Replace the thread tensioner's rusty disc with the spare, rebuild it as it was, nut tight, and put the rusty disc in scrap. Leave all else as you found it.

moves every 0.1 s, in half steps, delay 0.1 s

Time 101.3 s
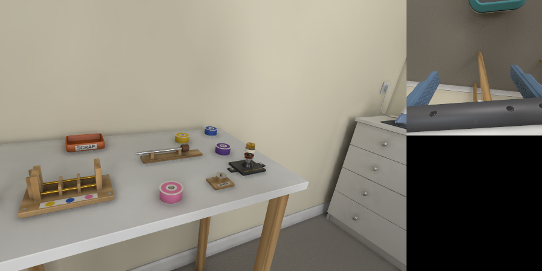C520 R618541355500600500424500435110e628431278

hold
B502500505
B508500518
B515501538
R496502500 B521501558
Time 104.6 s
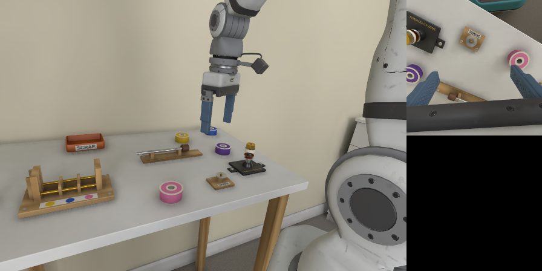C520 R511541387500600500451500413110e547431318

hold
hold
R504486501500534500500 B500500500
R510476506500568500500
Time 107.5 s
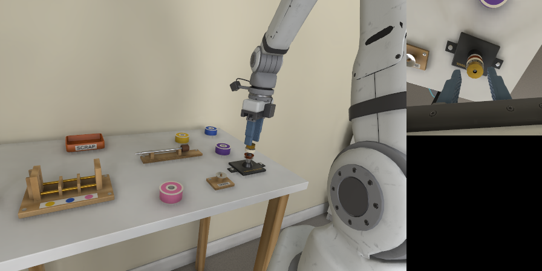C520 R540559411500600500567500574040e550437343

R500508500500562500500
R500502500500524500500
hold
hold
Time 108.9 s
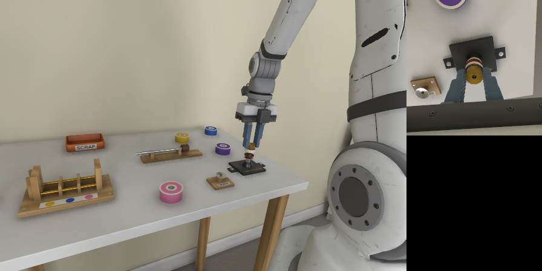C520 R540562411500600500591500542025e550438345

R500498500500380500500
R500498500500378500500
R500498500500378500500
R500498500500378500500
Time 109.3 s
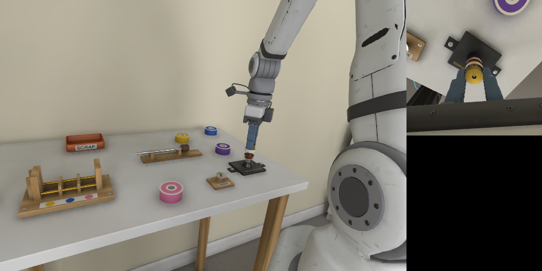C520 R540562411500600500529500596025e550438345

R500498500499378501500
R500498500499378501500
R500498500500378500500
R500498500500378500500
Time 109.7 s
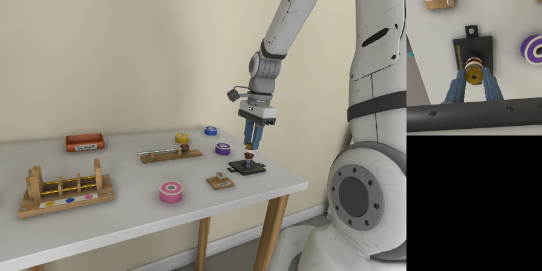C520 R540562411500600500443500582025e550438345

R500498500500378500500
R500498500500378500500
R500498500500378500500
R500498500500378500500
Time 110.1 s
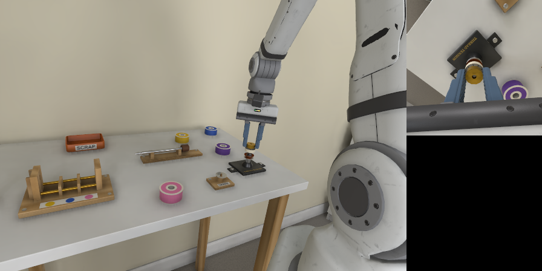C520 R540561411500600500400500507025e550438345

R500498500500378500500
R501498499500378500500
R501498499500378500500
R501498499500378500500
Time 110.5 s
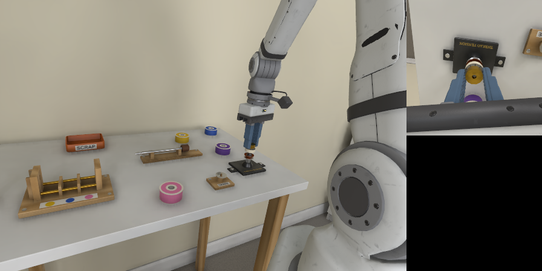C520 R540561411500600500432500427025e550438345

R501498499500378500500
R501498499500378500500
R500498500500378500500
R500498500500378500500
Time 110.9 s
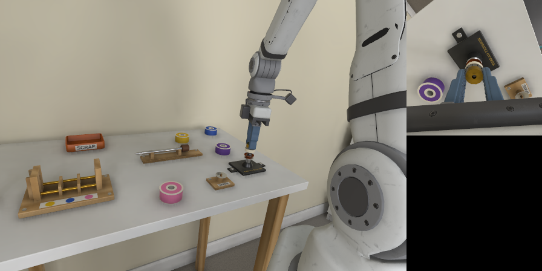C520 R540561411500600500515500401025e550438345

R500498500500378500500
R500498500500378500500
R500498500500378500500
R500498500500404500500
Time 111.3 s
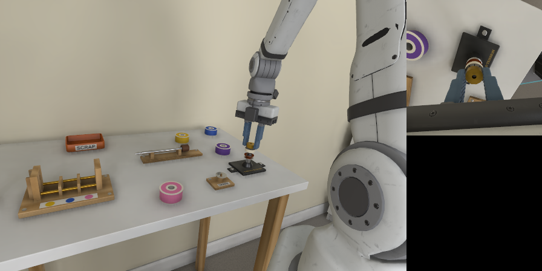C520 R540561411500600500587500450025e550438345

R500498500500452500500
hold
hold
hold
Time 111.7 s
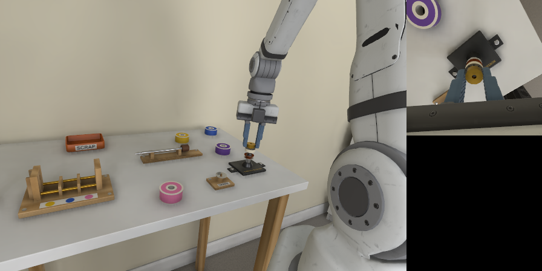C520 R540561411500600500600500491025e550438345

hold
hold
R500496500
hold
hold
R500496500500500500510
R500496500500500500509
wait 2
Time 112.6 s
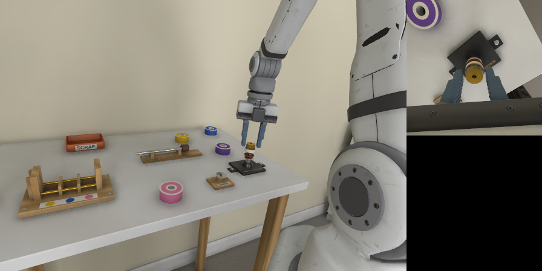C520 R540561411500600500600500491035e550438344

R500500500499526499500
R500500500499574499500
R500500500500610500500
R500500500500622500500
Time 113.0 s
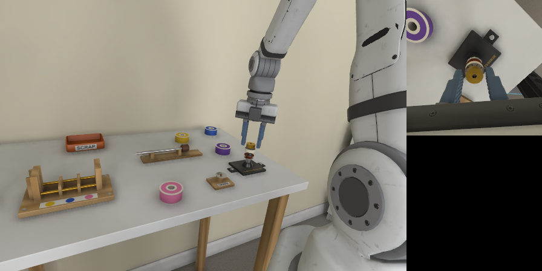C520 R540561411500600500590500457034e550438345

R501500499500622500500
R500500500500622500500
R500500500500622500500
R500500500500622500500
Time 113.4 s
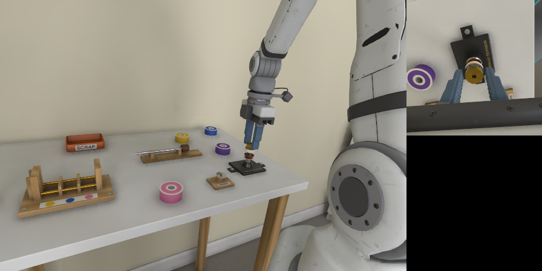C520 R540561411500600500523500403034e550438344

R500500500500622500500
R500500500500622500500
R499500499499622499500
R499500499499622499500
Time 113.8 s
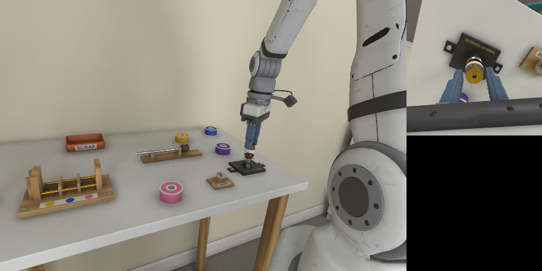C520 R540561411500600500438500421034e550438344

R500498500500624500500
R500498500500624500500
R500500500500622500500
R500500500500622500500
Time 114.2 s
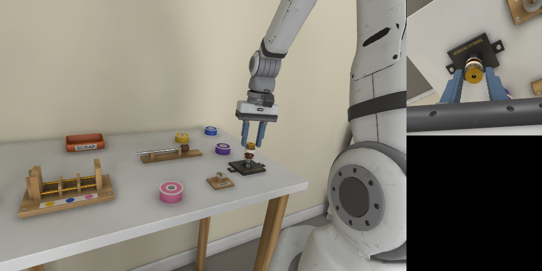C520 R540561411500600500401500489034e550438344

R500500500500622500500
R500500500500622500500
R500500500500622500500
R500500500500622500500
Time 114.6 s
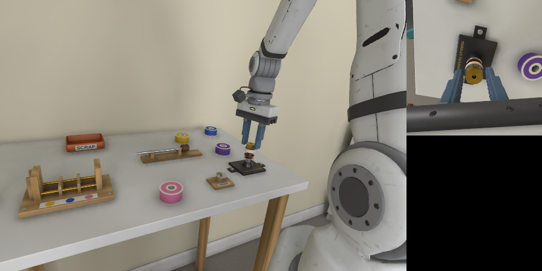C520 R540561411500600500438500578034e550438345

R501500499500622500500
R500500500500622500500
R500498500500596500466
R500498500500548500500
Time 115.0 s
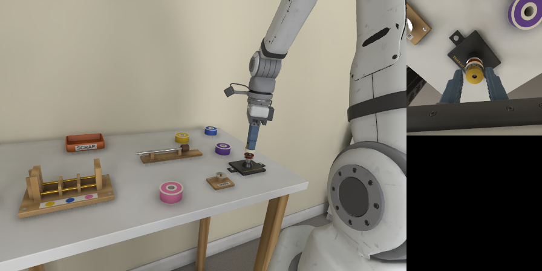C520 R540561411500600500520500598034e550438344

hold
hold
hold
hold
R500500500500474500500
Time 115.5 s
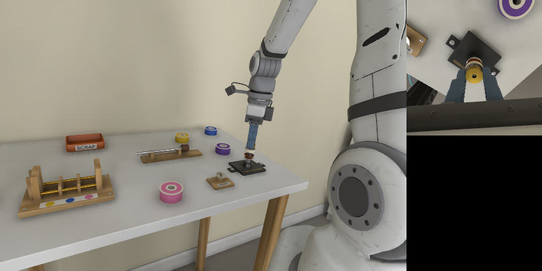C520 R540561411500600500532500595025e550438344

R500500500500426500500
R500500500500390500500
R500500500500380500500
R500500500500378500500
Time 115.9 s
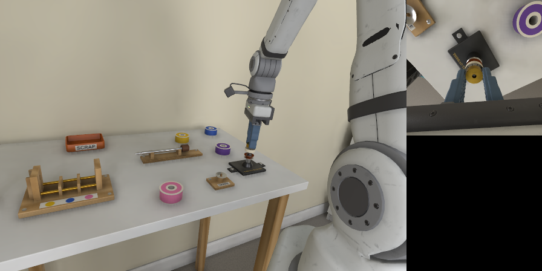C520 R540561411500600500486500599025e550438344

R500500500500378500500
R500500500500378500500
R500500500500378500500
R500500500500376500500
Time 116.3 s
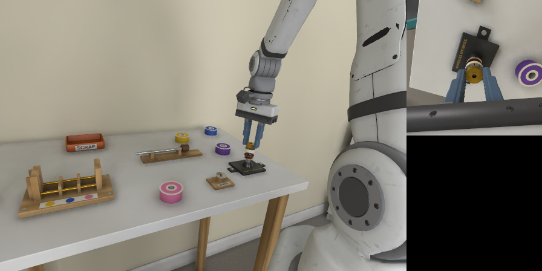C520 R540561411500600500420500560025e550438344

R500500500500376500500
R500500500500378500500
R500500500500378500500
R500500500500378500500
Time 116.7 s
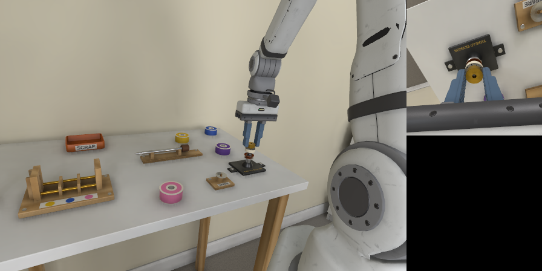C520 R540561411500600500403500475025e550438344

R500500500499378501500
R500500500499378501500
R500500500500378500500
R500500500500378500500
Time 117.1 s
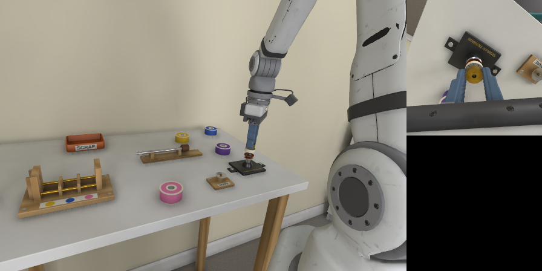C520 R540561411500600500459500409025e550438344

R500500500500378500500
R500500500500376500500
R499500499500376500500
R499500499500378500500
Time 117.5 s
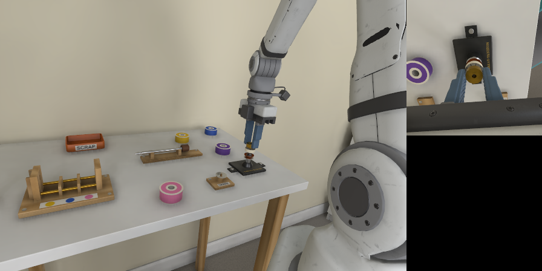C520 R540561411500600500556500417025e550438344

R499500499499378501500
R499500499499404501500
R500500500500452500500
hold
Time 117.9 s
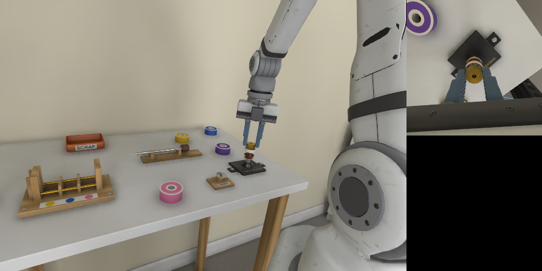C520 R540561411500600500599500485025e550438344

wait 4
R500502500
hold
hold
R500502500500500500510
R500502500500500500509
hold
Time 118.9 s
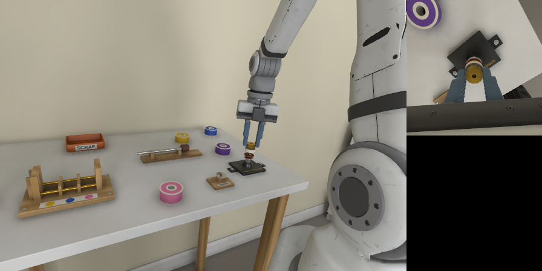C520 R540561411500600500600500491025e550438344

hold
hold
hold
R500500500500526500500
R500500500500574500500
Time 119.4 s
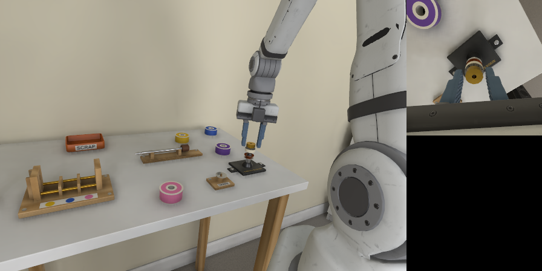C520 R540561411500600500600500491034e550438344

R500500500500610500500
R500500500500622500500
R500500500500622500500
R500500500500622500500
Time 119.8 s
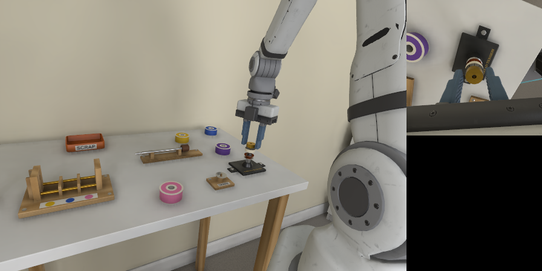C520 R540561411500600500571500430034e550438344

R500500500500622500500
R500500500500622500500
R500500500500622500500
R500500500500622500500
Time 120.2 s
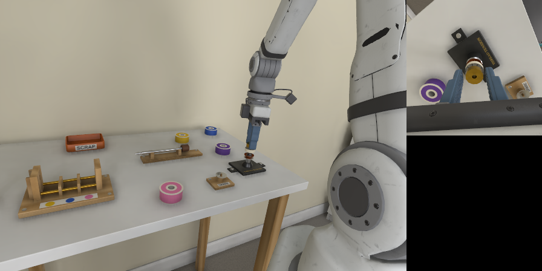C520 R540561411500600500501500400034e550438344

R500500500500622500500
R499500499500622500500
R499500499500622500500
R500500500500622500500
